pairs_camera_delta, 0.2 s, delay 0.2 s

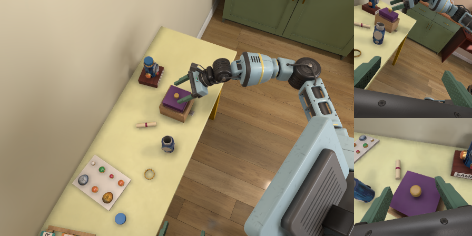R 8 -108 1173, -79 35 50, -16 -91 39, 77. L 22 354 880, 30 -68 67, 95 13 -29, 110. Camera 1179, -3 -40 -92

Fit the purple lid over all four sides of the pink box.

R: position x=+17 y=-22 z=-45 rotation rx=+0.0 ry=+0.0 rz=-0.1 grip=+33 | L: position x=+0 y=+0 z=+0
